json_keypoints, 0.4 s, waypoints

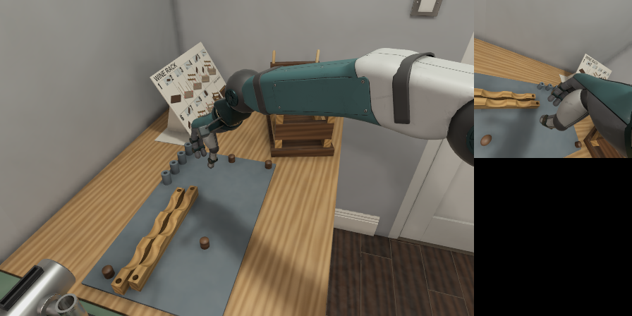R 402 621 978, -6 8 -99, 61 79 3, 33, tips 15 23 124, 21 71 125, 4 71 125. Base. Camera -123 372 1403, 76 25 -60, 28 -96 -3
{"arm": {"points": [408.2, 610.5, 1097.2, 385.5, 599.5, 976.9, 417.5, 641.5, 978.7], "thumb": [15.1, 23.0, 124.3], "index": [21.3, 70.8, 125.5], "middle": [3.9, 70.9, 125.0]}, "base": [0.0, 0.0, 0.000]}

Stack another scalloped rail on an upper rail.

{"arm": {"points": [322.2, 666.2, 1006.9, 335.8, 645.3, 886.6, 347.7, 696.9, 890.7], "thumb": [14.8, 22.3, 124.7], "middle": [3.9, 70.4, 125.0]}, "base": [-0.1, 0.0, 0.000]}
